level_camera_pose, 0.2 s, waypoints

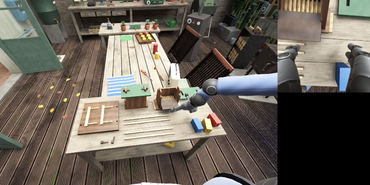R 330 777 535, -4 93 36, 99 0 11, 152, tips 0 -88 177, 15 87 178, -15 87 178. Base. Camera 864, 0 73 68, 100 1 0
R583694384496593536599500511152t500500500i500500500m500500500 B500500500

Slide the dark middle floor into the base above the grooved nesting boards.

R584694389496593537599500511152m500499500
